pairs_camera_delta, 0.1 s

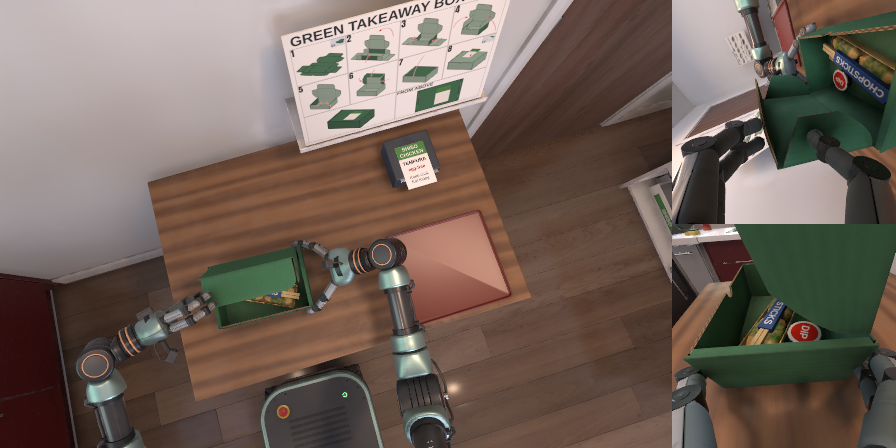R -80 132 1105, -84 28 47, -21 -96 20, 126, tips 0 -84 139, 12 83 139, -12 81 142. L -278 159 947, 84 -47 26, -34 -8 94, 47, tips 0 34 145, 12 -31 146, -12 -29 147. Base. Camera 1147, 0 -21 -98

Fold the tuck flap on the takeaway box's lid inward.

R: position x=+0 y=+0 z=+0 rotation rx=+0.0 ry=-0.1 rz=-0.4 thumb thumb_x=+0 thumb_y=+11 thumb_z=+5 index index_x=+0 index_y=-6 index_z=+3 middle middle_x=+0 middle_y=-21 middle_z=+7 | L: position x=-7 y=+1 z=-4 rotation rx=-3.6 ry=-2.8 rz=-1.4 grip=+6 thumb thumb_x=+0 thumb_y=+2 thumb_z=+0 index index_x=+0 index_y=-6 index_z=-1 middle middle_x=+0 middle_y=-6 middle_z=+0 | base forward=+0 left=+0 turn_left=+0.0
